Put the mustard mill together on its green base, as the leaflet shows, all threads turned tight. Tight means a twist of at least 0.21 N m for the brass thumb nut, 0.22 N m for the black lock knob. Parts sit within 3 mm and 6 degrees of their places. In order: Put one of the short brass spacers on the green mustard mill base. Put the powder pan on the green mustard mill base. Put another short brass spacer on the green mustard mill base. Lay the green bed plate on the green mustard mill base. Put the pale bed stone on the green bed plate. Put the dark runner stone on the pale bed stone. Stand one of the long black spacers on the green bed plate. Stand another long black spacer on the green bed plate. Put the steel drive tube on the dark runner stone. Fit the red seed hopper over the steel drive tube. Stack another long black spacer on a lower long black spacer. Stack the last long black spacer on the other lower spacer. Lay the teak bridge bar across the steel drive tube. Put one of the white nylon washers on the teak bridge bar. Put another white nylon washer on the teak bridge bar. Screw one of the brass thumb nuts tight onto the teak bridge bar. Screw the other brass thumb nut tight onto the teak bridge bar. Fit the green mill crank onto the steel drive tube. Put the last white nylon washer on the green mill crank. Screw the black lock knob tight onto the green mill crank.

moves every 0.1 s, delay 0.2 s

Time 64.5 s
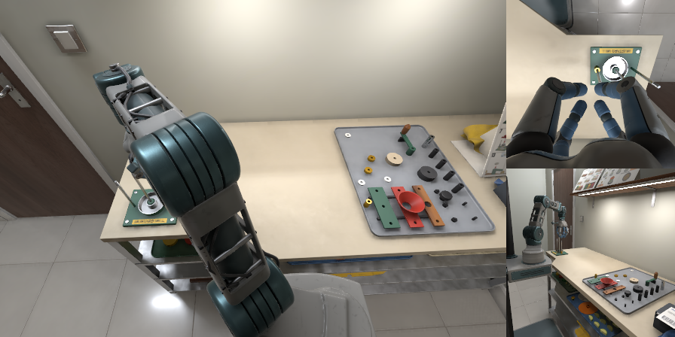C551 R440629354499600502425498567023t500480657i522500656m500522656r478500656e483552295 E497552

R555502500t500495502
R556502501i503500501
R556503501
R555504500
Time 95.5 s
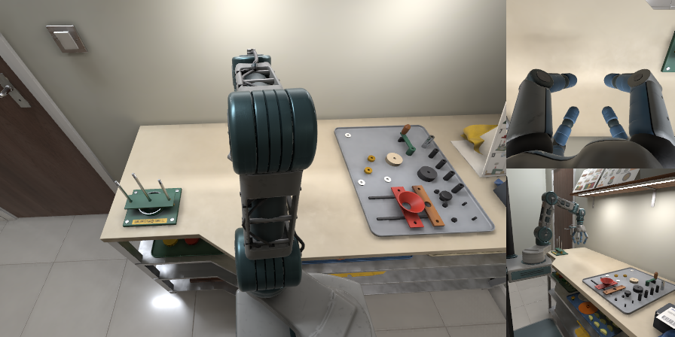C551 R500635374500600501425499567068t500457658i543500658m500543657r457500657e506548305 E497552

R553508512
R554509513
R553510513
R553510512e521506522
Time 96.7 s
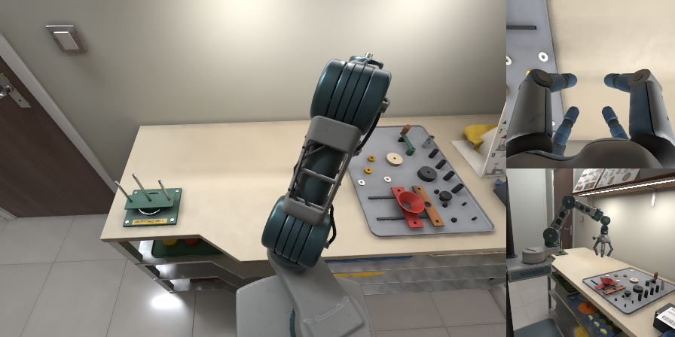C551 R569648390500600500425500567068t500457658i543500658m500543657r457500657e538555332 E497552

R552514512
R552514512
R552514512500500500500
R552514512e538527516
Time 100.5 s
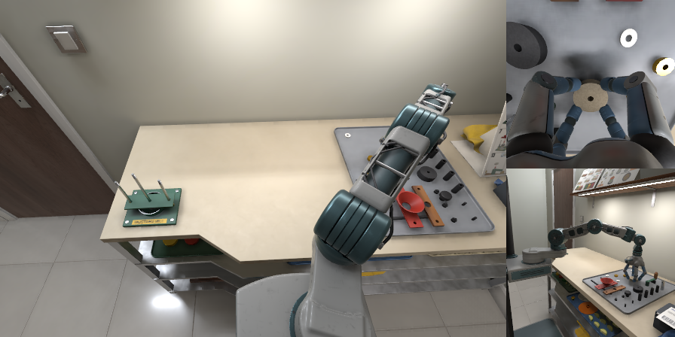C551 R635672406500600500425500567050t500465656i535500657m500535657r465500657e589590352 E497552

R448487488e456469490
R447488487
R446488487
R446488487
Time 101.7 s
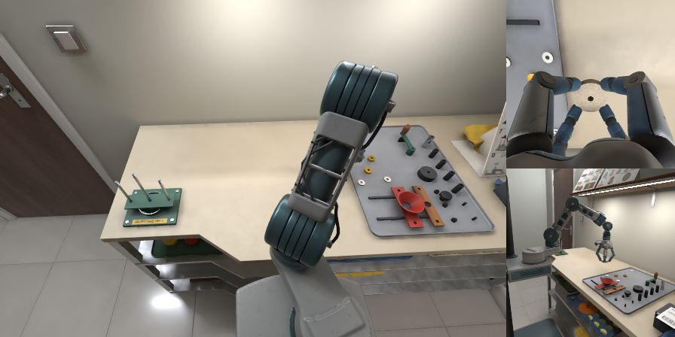C551 R570656390500600501426500567050t500465656i535500657m500535657r465500657e540556334 E497552

R446489487
R446489487
R447488488
R447488488
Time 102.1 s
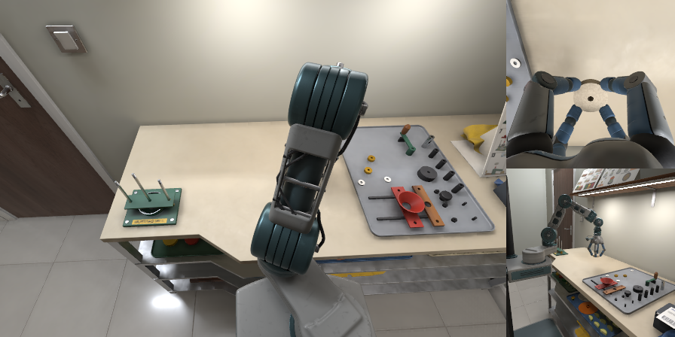C551 R547651385500600500426500567050t500465656i535500657m500535657r465500657e525552325 E497552

R446489488
R447489488
R447489488
R446488488
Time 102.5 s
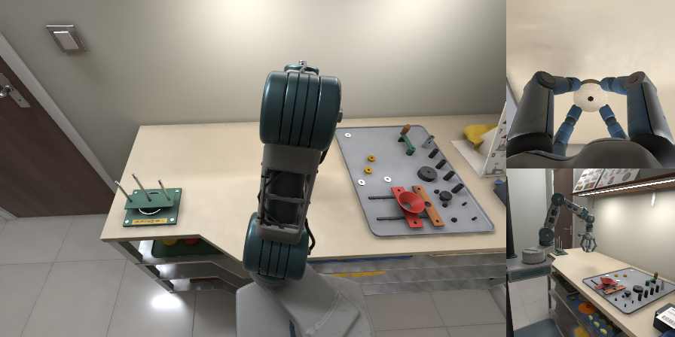C551 R524646379500600500426500567050t500465656i535500657m500535657r465500657e514549315 E497552

R446488488
R447489488
R447489488
R447489487
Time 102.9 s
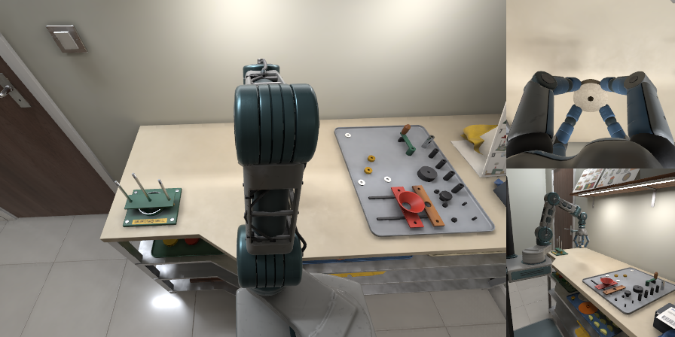C551 R501641374500600500426500567050t500465656i535500657m500535657r465500657e505548307 E497552

R446489487t500509498r516500494e480502491
R447489487e479503493
R447488488
R447488489
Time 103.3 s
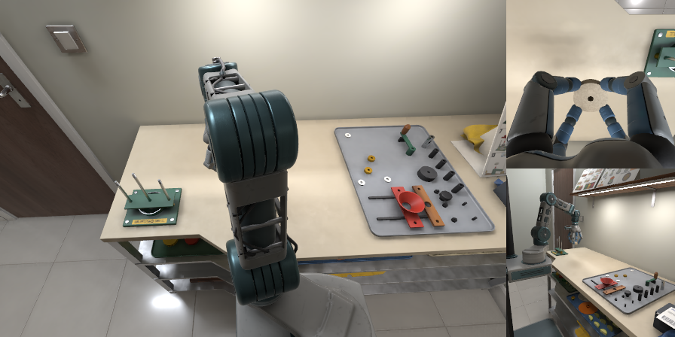C551 R477637368500600500426500567050t500465656i535500657m500535657r465500657e497549303 E497552

R447489488
R446489487
R446489487
R447489488
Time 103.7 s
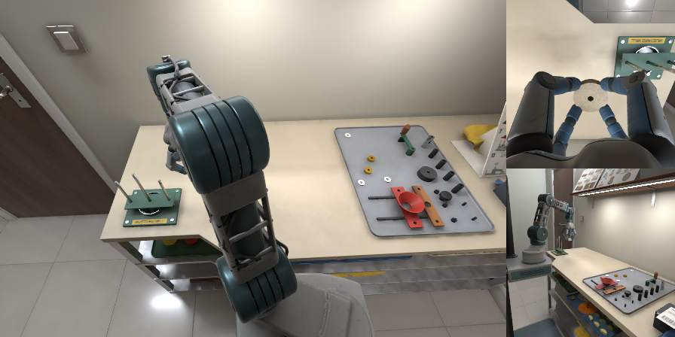C551 R454632363500600500426500567050t500465657i535500657m500535657r465500657e489551302 E497552

R448489488
R451490489
R456492490
R467498492
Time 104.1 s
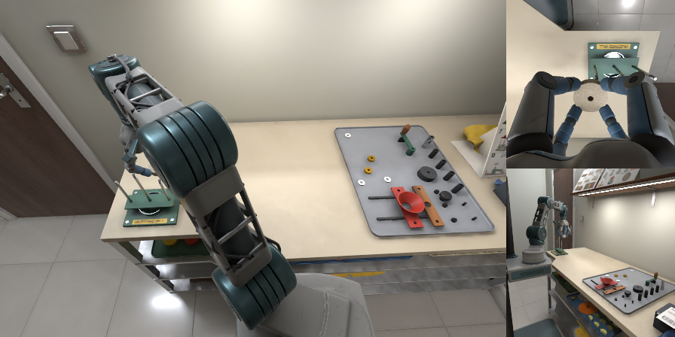C551 R431627357500600500426500567050t500465657i535500657m500535657r465500657e478555304 E497552

R479504495
R490504498
hold
hold
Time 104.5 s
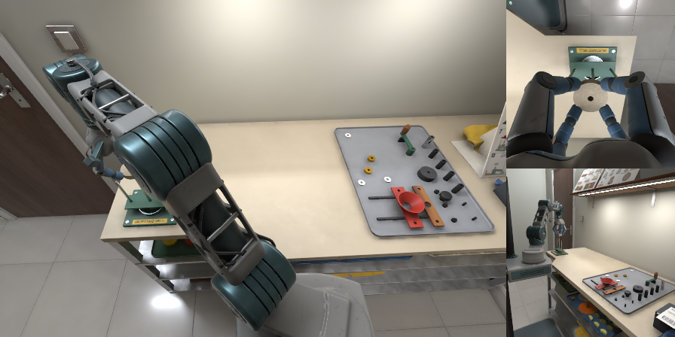C551 R416626354501600500426501567050t500465657i535500657m500535657r465500657e470560306 E497552

hold
hold
R501501500
R501502500
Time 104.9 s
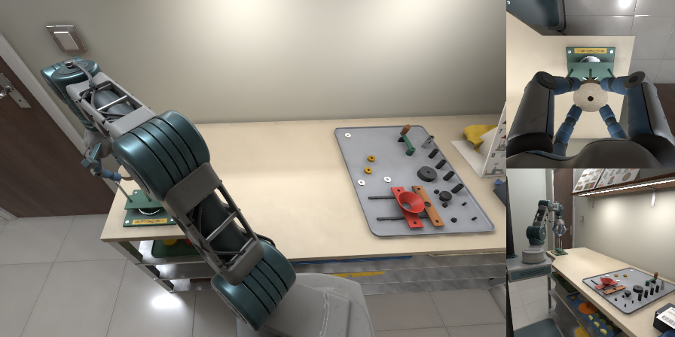C551 R415627353500600500425500567050t500465657i535500657m500535657r465500657e470560306 E497552

R500504500
R500505500
R501506500
R501506500
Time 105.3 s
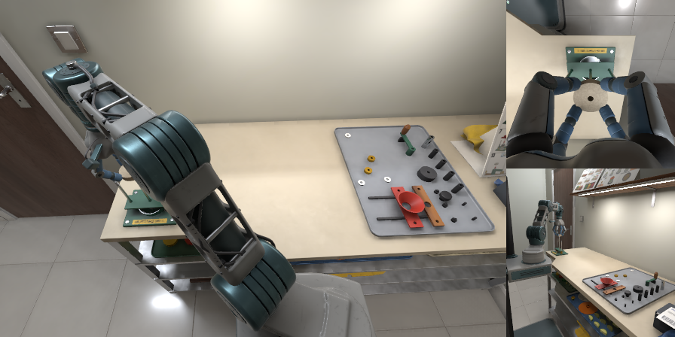C551 R415628354500600500425500567050t500465657i535500657m500535657r465500657e470560306 E497552

R500504500
hold
hold
hold
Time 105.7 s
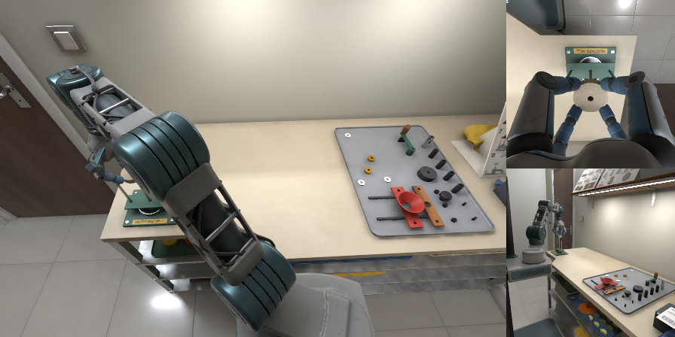C551 R415630354500600500425500567050t500465657i535500657m500535657r465500657e470560306 E497552

R501508500e497503497
R501518500e496504498
R500526499
R500529500
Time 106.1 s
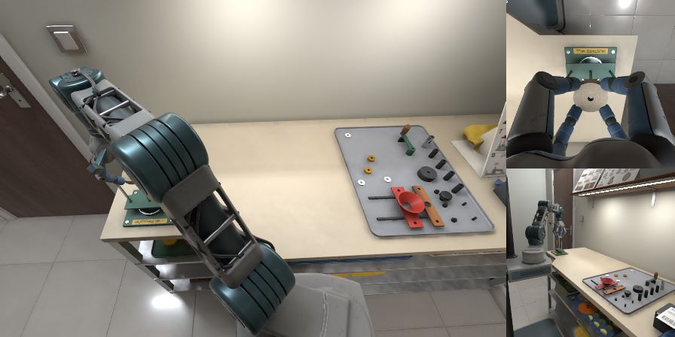C551 R416633354500600500425500567050t500465657i535500657m500535657r465500657e469560306 E497552

R500530500
R500530500
R500528500
R501524500
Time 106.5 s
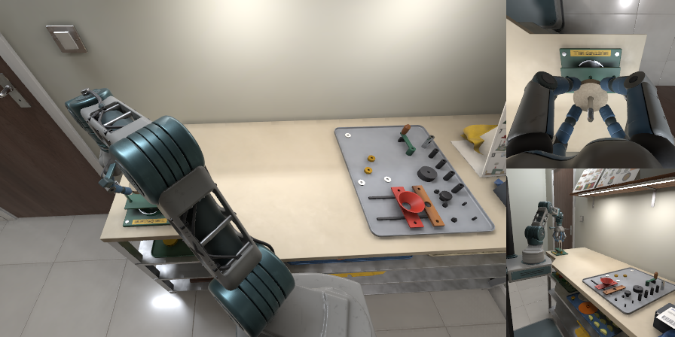C551 R415645353500600500425500567050t500465657i535500657m500535657r465500657e467562306 E497552

R501517500
R501511500t500507498i488500496m499488496r512500496
R500506500t500502500i496500499m500496499r504500499
Rt500499500i501500500m500501500r499500500
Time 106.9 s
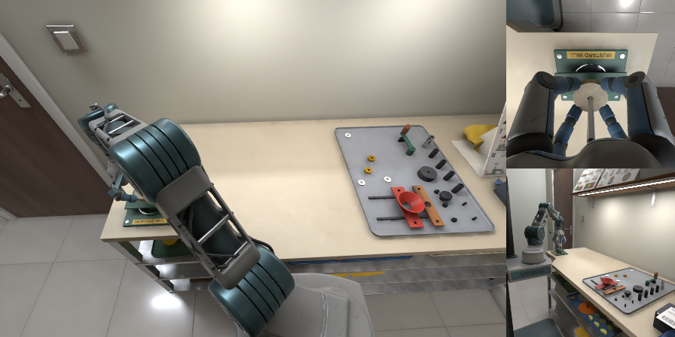C551 R416655354500600500425500567050t500465657i535500657m500535657r465500657e466565308 E497552

Rt500497500i503500500m500503500r497500500
Rt500495500i505500500m500505500r495500500
hold
Rt500497500i504500500
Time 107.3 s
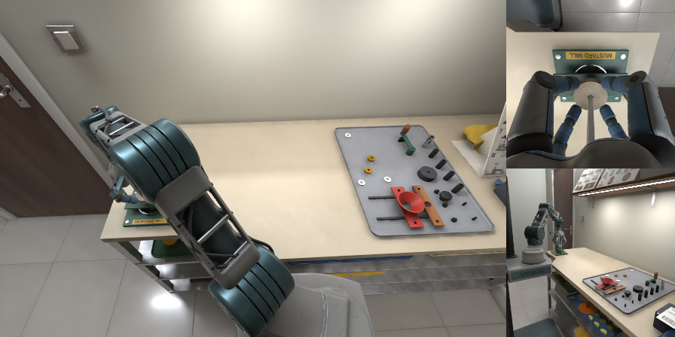C551 R415656353500600500425500567055t500463657i537500657m500537657r463500657e465565308 E497552

Rt500498500m500502500r498500500
hold
Rt500499500m500502500r498500500
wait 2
Ri501500500
R500498500
R500489500
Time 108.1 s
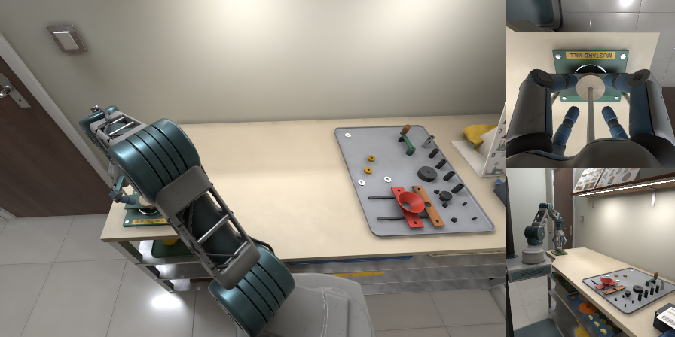C551 R415656353500600500425500567066t500458657i542500657m500542657r457500657e465565308 E497552

R500477500
R501464500
R501455500
R500454500
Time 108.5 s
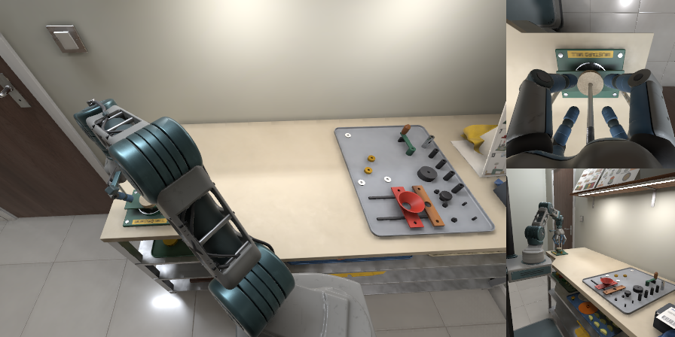C551 R415649353500600500425500567066t500458657i543500657m500543657r457500657e466564307 E497552

R501460500t500499500i501500500m500501500r499500500
R507473501
R515487502t500499500
R528498504e514491493
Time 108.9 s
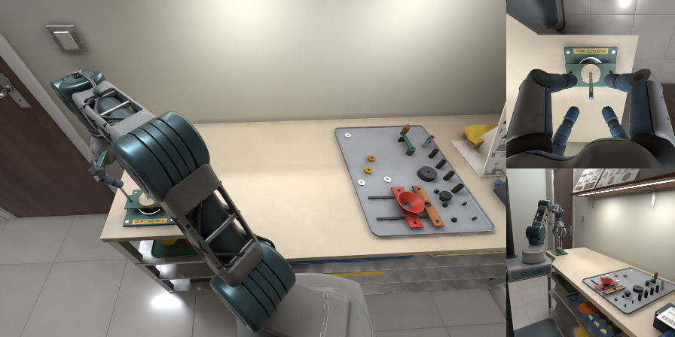C551 R416631354500600500425499567067t500457657i543500657m500543657r457500657e470560306 E497552

R541504506
R552507507
R560508509
R563509509
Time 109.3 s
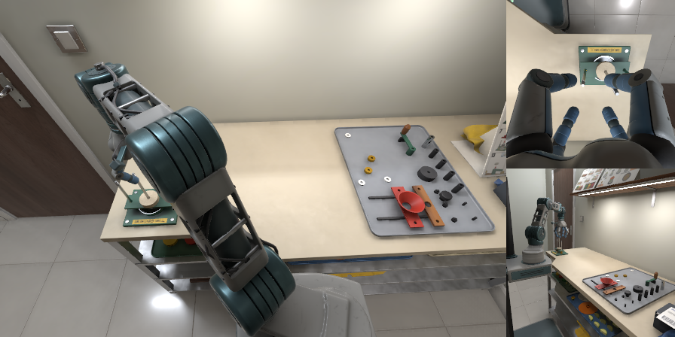C551 R430631356499600500425500566068t500457657i543500657m500543657r457500657e476556303 E497552

R563509508
R563508508
R563508508
R563509508
